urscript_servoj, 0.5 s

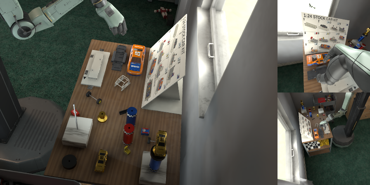R joints -39 7 111 -23 -92 73, 525 279 950, 7 33 -94, 83 -54 -13, 33, tips 20 20 148, 20 92 149, 8 52 89, -13 48 80. Torso joints 735. Camera 760 -844 1850, -5 63 -77, 98 18 9
servoj([-0.6791, 0.1173, 1.9380, -0.4084, -1.6053, 1.2787])
rq_move(182)
set_thumb([0.020, 0.020, 0.148])
set_index([0.020, 0.092, 0.149])
set_middle([0.008, 0.052, 0.089])
set_ring([-0.013, 0.048, 0.080])
set_torso([0.735])

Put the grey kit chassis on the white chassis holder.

servoj([-0.6855, 0.1406, 1.8186, -0.4197, -1.4992, 0.9367])
rq_move(166)
set_thumb([0.019, 0.015, 0.148])
set_index([0.020, 0.097, 0.150])
set_middle([0.008, 0.053, 0.090])
